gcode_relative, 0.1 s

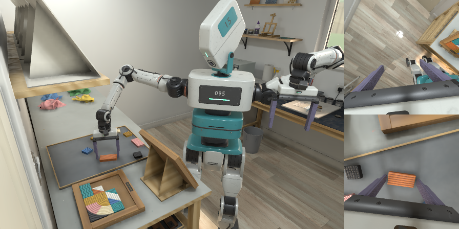R 213 -604 29, 0 0 -100, 39 -92 0, 107. L 340 281 382, 0 0 -100, 0 -100 0, 128. Base. Camera 1253 -22 804, -90 -17 -41, -19 98 1

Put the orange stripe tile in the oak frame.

T1 G91 G1 X0.0 Y0.0 Z0.0 A0.0 B0.0 C0.0 S84.0
